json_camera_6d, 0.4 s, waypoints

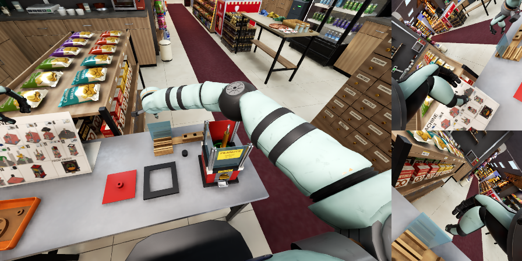R -186 -81 680, -5 55 83, -23 -82 53, 26, tips 13 20 105, 18 59 106, 3 59 105. L -494 -44 399, -1 66 75, -6 75 -66, 30, tips 13 -18 104, 18 -61 105, 4 -61 105. Base. Head -12 45. Camera 672, 2 -66 -75
{"right": {"position": [-0.186, -0.081, 0.680], "rotation": [-0.971, 0.171, -0.167, -0.235, -0.818, 0.526], "gripper": 0.026, "thumb": [0.013, 0.020, 0.105], "index": [0.018, 0.059, 0.106], "middle": [0.003, 0.059, 0.105]}, "left": {"position": [-0.494, -0.044, 0.399], "rotation": [0.998, 0.052, -0.027, -0.057, 0.749, -0.660], "gripper": 0.030, "thumb": [0.013, -0.018, 0.104], "index": [0.018, -0.061, 0.105], "middle": [0.004, -0.061, 0.105]}, "base": [0.000, 0.000, 0.000], "head": [-0.208, 0.787]}

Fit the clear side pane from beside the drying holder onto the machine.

{"right": {"position": [-0.188, -0.031, 0.740], "rotation": [-0.978, 0.143, -0.150, -0.202, -0.824, 0.529], "gripper": 0.026, "thumb": [0.013, 0.020, 0.105], "index": [0.018, 0.059, 0.106], "middle": [0.003, 0.060, 0.105]}, "left": {"position": [-0.494, -0.044, 0.399], "rotation": [0.998, 0.052, -0.027, -0.057, 0.748, -0.661], "gripper": 0.031, "thumb": [0.013, -0.018, 0.104], "index": [0.018, -0.061, 0.105], "middle": [0.004, -0.061, 0.105]}, "base": [0.000, 0.000, 0.000], "head": [-0.206, 0.787]}
